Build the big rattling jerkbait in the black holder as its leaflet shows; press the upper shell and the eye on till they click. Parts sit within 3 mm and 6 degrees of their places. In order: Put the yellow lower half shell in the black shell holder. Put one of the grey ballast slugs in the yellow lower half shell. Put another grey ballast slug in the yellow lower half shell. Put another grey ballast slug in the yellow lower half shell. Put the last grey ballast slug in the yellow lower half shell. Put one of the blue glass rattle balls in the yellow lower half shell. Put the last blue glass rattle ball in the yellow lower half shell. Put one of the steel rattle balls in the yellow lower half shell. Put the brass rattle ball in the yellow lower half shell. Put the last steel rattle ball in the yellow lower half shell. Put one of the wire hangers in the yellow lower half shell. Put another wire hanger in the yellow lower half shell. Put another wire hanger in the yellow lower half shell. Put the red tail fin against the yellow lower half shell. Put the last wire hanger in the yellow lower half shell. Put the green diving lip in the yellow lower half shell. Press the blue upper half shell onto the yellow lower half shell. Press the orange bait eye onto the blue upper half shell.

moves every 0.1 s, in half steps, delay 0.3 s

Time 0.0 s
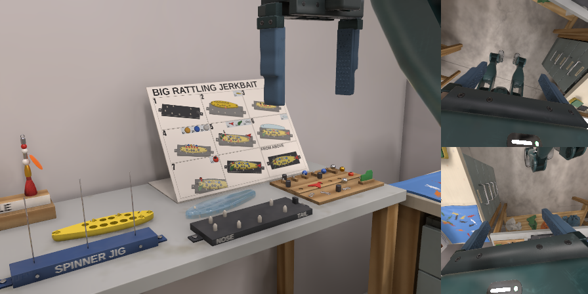C513 R604517394500600500422500437110e674476373 L525512357501600500577500563110e468462306

hold
B503499499
B512496497
B524492493
B535487490
B545483487
B553481485
B558479484
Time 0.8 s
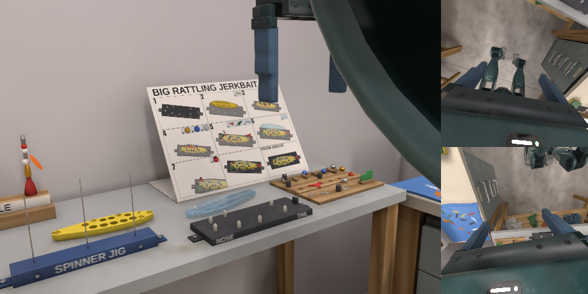C513 R603517400500600500421500438110e673476377 L523512364501600500578500562110e467462312

B561478483
B561477482
B559478482
B555480484
B548483486
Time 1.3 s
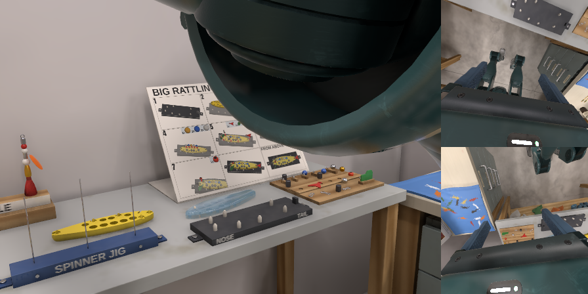C513 R600517428500600500418500443110e669476400 L518512397501600500582500558110e459462347

B540485488
B531489491
B520493495
hold
hold
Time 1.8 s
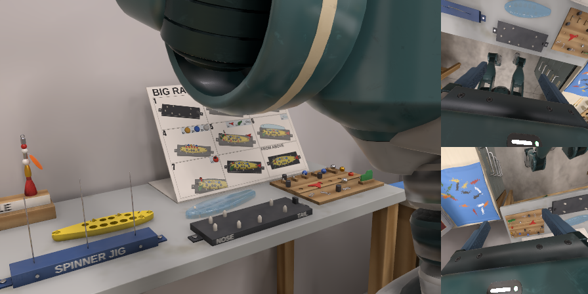C513 R599518454500600499415500447110e666476422 L516512427501600499585500553110e454462382

hold
hold
hold
hold
hold
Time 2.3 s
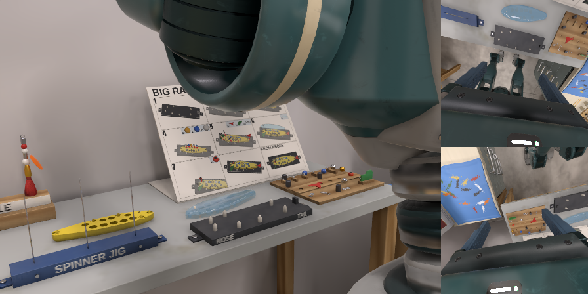C513 R599517456500600500415500448110e666476426 L516512430501600500585500553110e453462387

R494510507 L496504499500490500500
R486522516500502500460 L489508502500478500500
R473540529500504500460 L479516504500460500500
R465556541500506500460 L469524503500442500460
R456568552500506500460 L458534503500420500460
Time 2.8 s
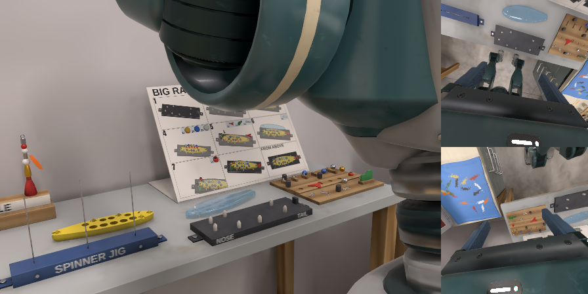C513 R598519458500600500415500448110e665477427 L515513430501600499582500557110e453462387

R451572555500506500460 L448540503500402498462e471502471
R451574555502506500460 L444542504500394498500e472500469
R451574555502506500460 L444542504500390500500
R451574557502506498460e448552534 L444542504500390500500
R453574557502506498500 L443542506500390500500
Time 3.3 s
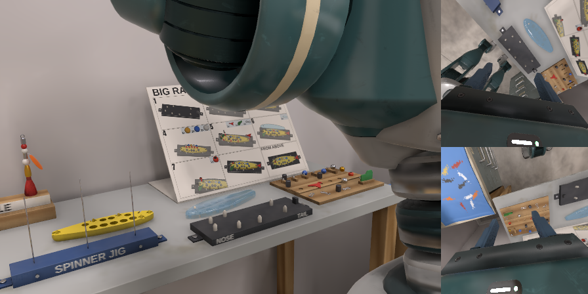C513 R588535470500600499412499453066e656498442 L504521432501600500527500596085e447463383

R453572557502506500500 L442542504500388500500
R453572555502506500500 L444544504500390500500e484504480
R453572555502506500500 L444544504500390500500
R456572554502506500500 L441542506500388500500
R461568549502506500500 L441544506500388500500
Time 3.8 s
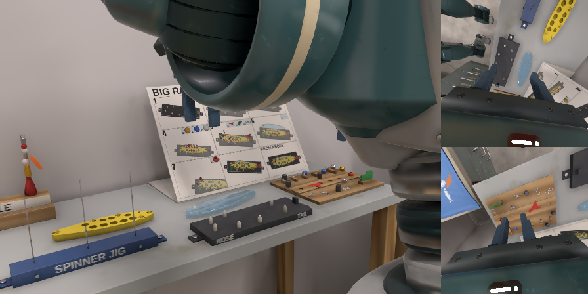C513 R575555486500600499409500458022e641514451 L489532433501600500432500573069e441465376

R467562540 L444544504500390500500
R478548528502502500500 L446542505500390502500e492504490
R488532518504502501500 L444542504500390502500e495506495
R496516507 L443542506500390500500e493510494
L444544504500388500500
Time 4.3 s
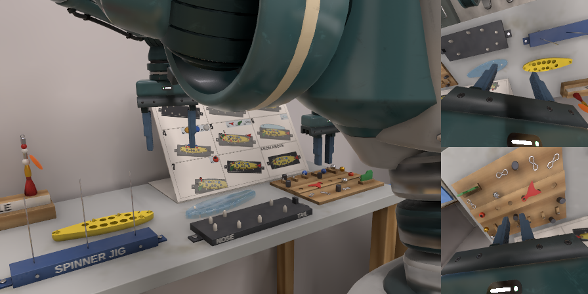C513 R565573498500600499407500463021e627524455 L473544435500600500402501480069e437468372

L444544504500390500500
L444548504500390500500
L443554506500392500500
L448556505500398500500e492538500
L456554505500416502500e494538501
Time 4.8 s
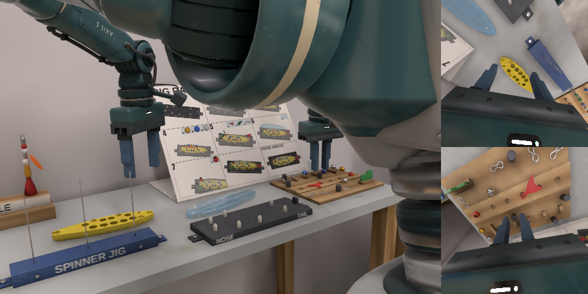C513 R564576499500600500407500463021e624525455 L458556437500600500467500406069e435471371

L467552503500436502500
L481544502502460500500
L489532502502480500500
L496516499
L500506500
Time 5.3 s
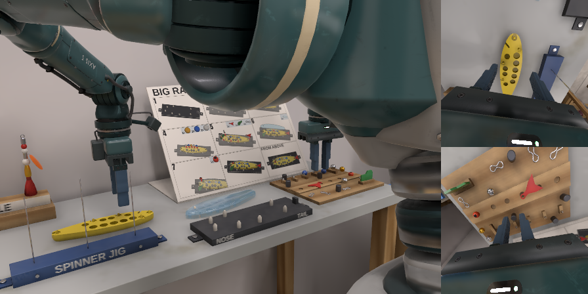C513 R564576499500600500407500463021e625525455 L446571438500600500543500410069e434480372

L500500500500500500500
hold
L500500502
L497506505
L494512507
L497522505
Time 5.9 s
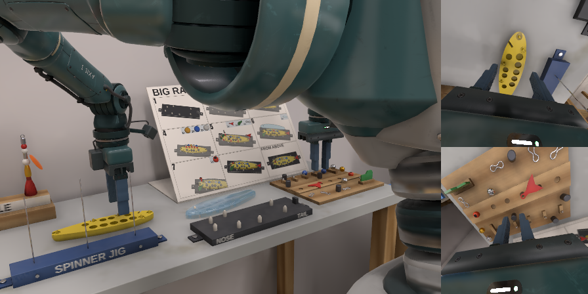C513 R564576499500600500407500463021e625525455 L445574438500600500548500412069e434482373

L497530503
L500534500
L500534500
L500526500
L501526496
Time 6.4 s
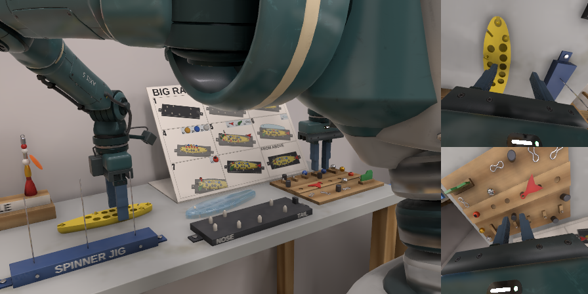C513 R564576499500600500407500463021e625525455 L445578440500600500548500412069e434486374

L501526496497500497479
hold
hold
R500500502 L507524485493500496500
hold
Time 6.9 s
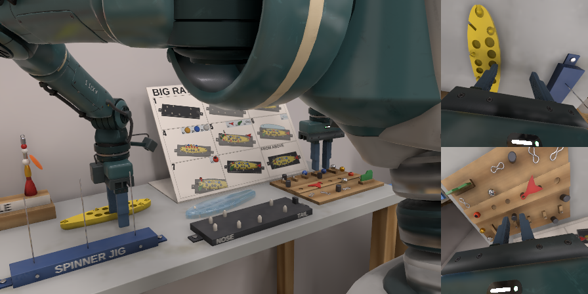C513 R564575499500600501407500463021e625525455 L444581440499600503548503412064e435487375

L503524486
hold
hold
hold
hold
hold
